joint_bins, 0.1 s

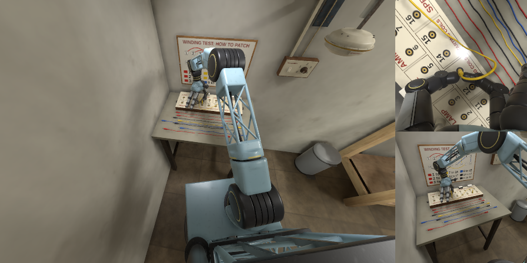R joints -3 56 8 65 -13 78 -112, 823 68 64, -30 -16 -94, -57 82 5, 3, tips 0 -15 158, 30 127 155, 0 11 161, -30 127 155. Torso joints 445. Base. Camera 13 195 787, 58 -7 -81, -12 -99 0

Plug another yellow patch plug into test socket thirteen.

128 129 128 128 128 128 128 0 128 128 128 128 128 128 128 128 128 128 128 128 128 128 128 128
